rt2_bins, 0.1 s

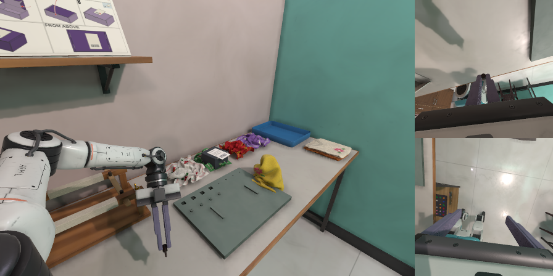R 416 -145 416, 0 0 -100, 0 -100 0, 128. L 291 443 101, -27 -58 -77, 94 -35 -6, 13. Base. Head 49 24. Camera 131 69 614, 60 69 -41, 75 -66 0

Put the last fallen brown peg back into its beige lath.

0 128 128 128 128 128 128 0 124 135 138 141 126 129 255 128 128 128 128 128
